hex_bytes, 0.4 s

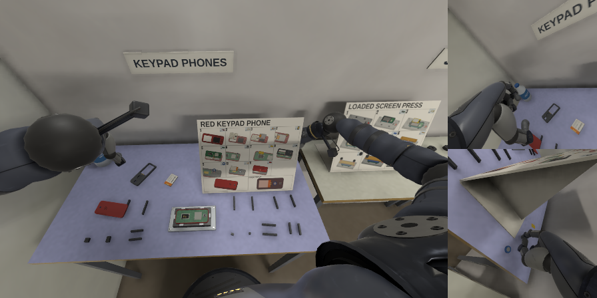R 296 588 514, 9 94 33, -100 9 1, 0, tips 33 78 94, 30 108 122, 5 40 64, -10 38 59, -22 37 54. L -272 325 283, -8 97 24, 66 23 -72, 28, tips 16 -17 107, 16 -77 108, 6 -44 74, -10 -40 66, -22 -39 59. Base. Head -19 49. Camera 609, 0 75 66, 100 0 0

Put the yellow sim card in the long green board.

7E88F873679F930853FFF8008008007F28327F1800800800800800800800800800800800800800800800B56800800800800800800800800800800800800800800800800800800800800
